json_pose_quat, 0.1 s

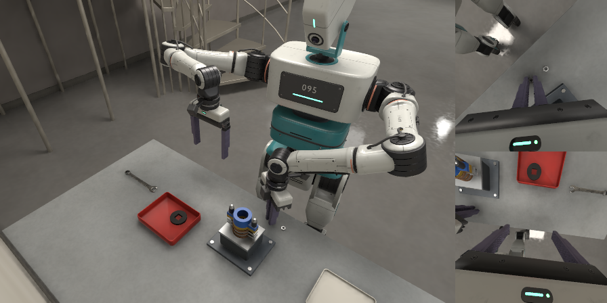R 361 -241 1037, 0 0 -100, -12 -99 0, 116. L 396 23 864, 0 0 -100, 65 76 0, 12. Base. Camera 1011 228 1671, -66 -41 -63, -53 85 1
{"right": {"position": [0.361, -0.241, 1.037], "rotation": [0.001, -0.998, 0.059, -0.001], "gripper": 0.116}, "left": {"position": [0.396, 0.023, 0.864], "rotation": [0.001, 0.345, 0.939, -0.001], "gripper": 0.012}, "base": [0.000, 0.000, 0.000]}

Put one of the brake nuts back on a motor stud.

{"left": {"position": [0.396, 0.023, 0.876], "rotation": [0.002, 0.345, 0.939, -0.001], "gripper": 0.000}}
